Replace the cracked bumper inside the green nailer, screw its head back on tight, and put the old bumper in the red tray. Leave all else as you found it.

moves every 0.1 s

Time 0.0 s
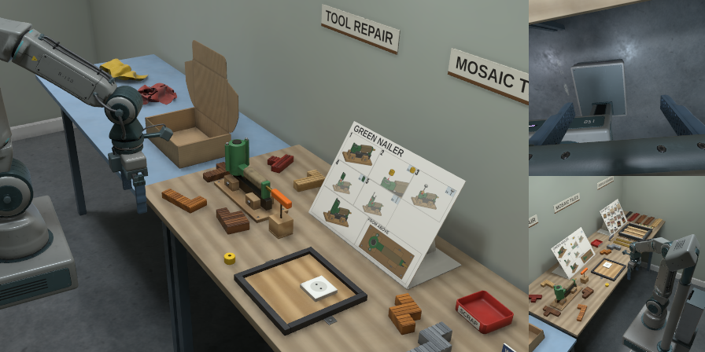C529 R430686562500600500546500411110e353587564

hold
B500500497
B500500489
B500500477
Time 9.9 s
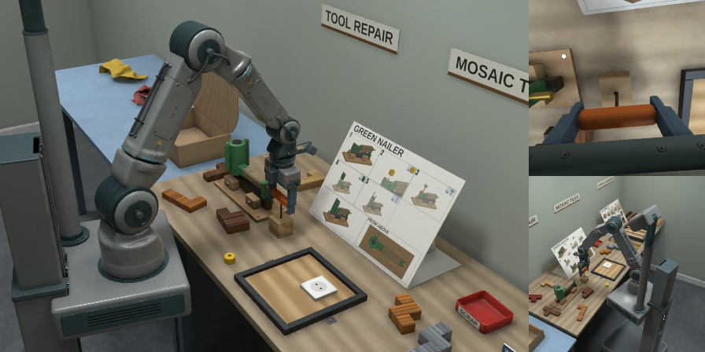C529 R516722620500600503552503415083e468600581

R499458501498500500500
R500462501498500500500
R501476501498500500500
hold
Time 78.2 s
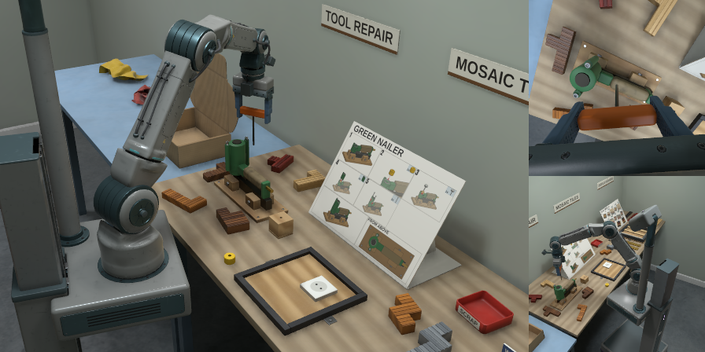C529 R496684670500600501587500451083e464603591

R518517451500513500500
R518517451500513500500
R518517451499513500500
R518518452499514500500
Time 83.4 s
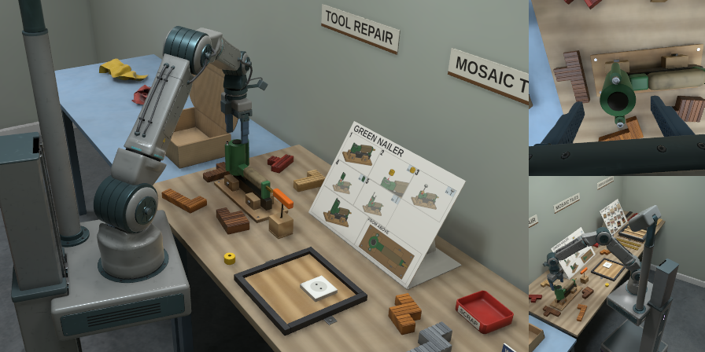C529 R482702684500600500552500415085e460611605

hold
R500514499
R500527499500500500485
R500531499
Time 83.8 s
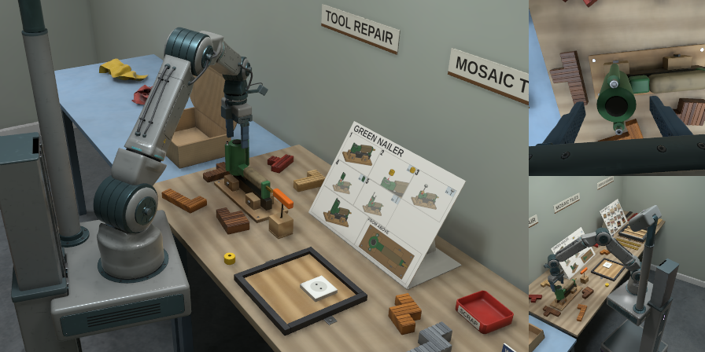C529 R482708684500600500552500415070e461612607

R500526499
R500516499
R500508500
hold
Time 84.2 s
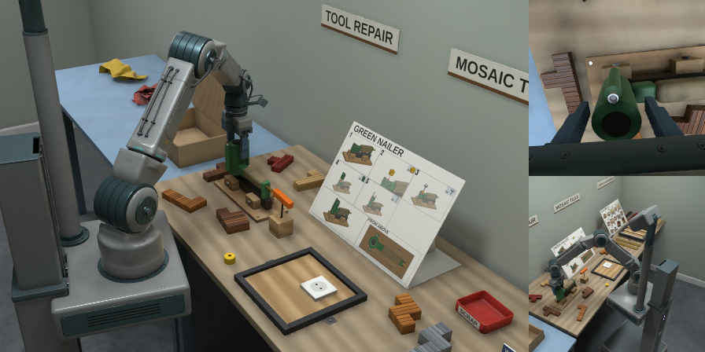C529 R482716684500600500552500415070e462615609

hold
R501499499500500500460
R501500499500500500460
R500500500500500500460
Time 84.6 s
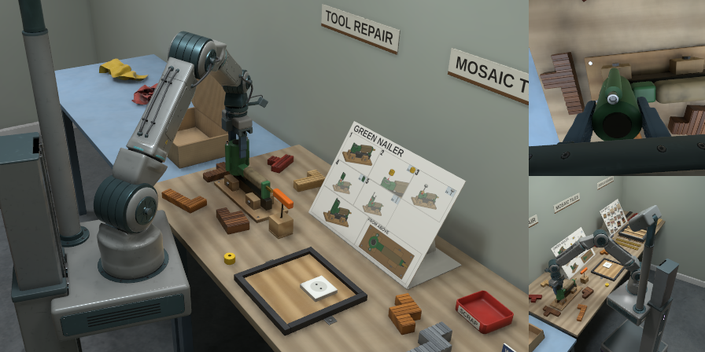C529 R482716683500600500553500415051e463615609

R500500500500500500490
R500500500500500500490
R500500500500500500490
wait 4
R500496500
R500493500
R500493499
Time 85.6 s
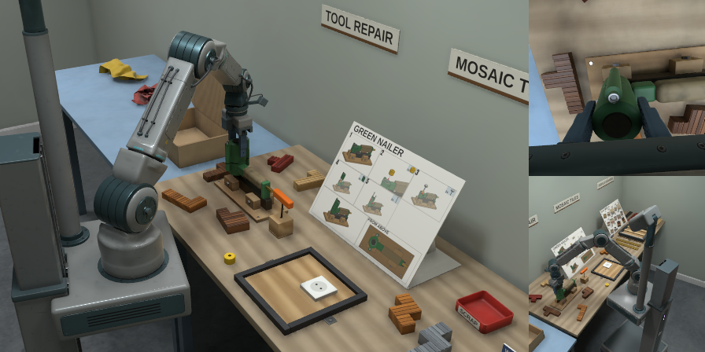C529 R482715684500600500553500415052e462614609

R500496499
R500498500
hold
hold
hold
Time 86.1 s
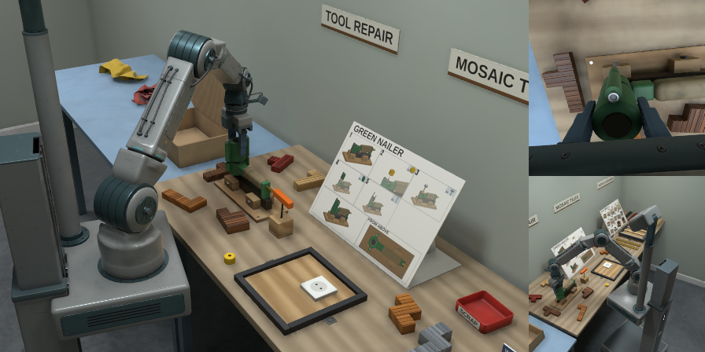C529 R482714683500600500553500415052e462614608

R500489500
R500479500
R500474499
R500475499
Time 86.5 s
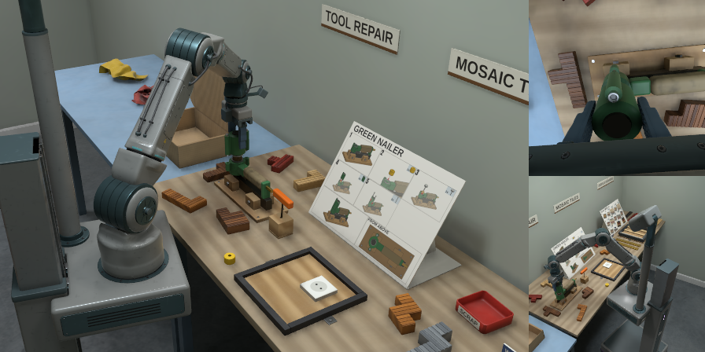C529 R482707683500600500552500415052e461612606

R500484500
hold
hold
hold
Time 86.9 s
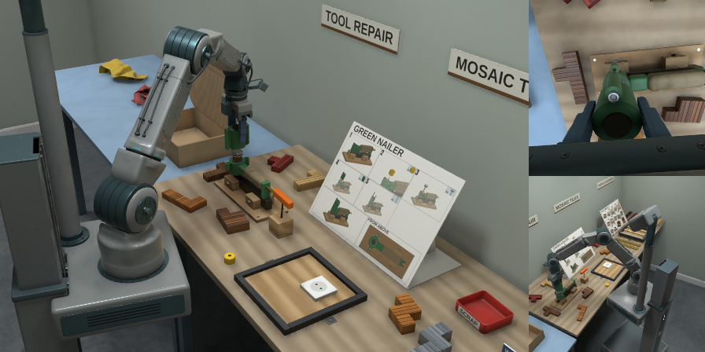C529 R482703684500600500553500415052e460611605

hold
R483500500
R466502500
R455506499
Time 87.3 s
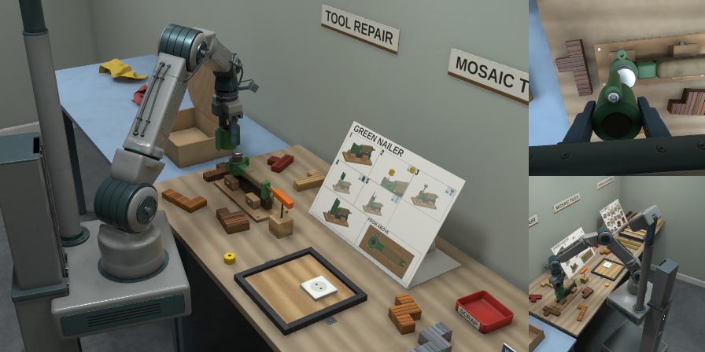C529 R473704683500600500553500415052e457609605

R455512499
R459521499
R463529500
R468536500
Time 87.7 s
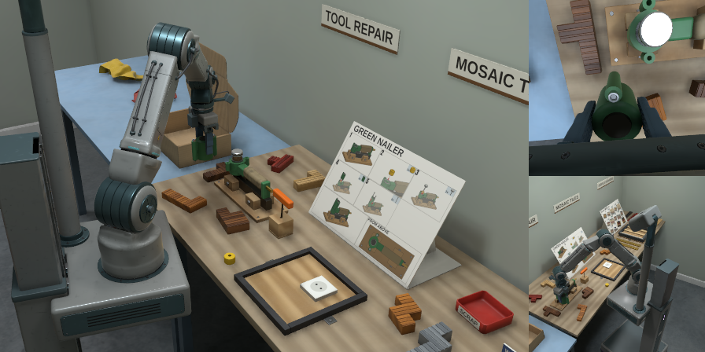C529 R455715683500600500553500415052e451609608

R473539500
R478541499e499515518
R483541499
R491538499
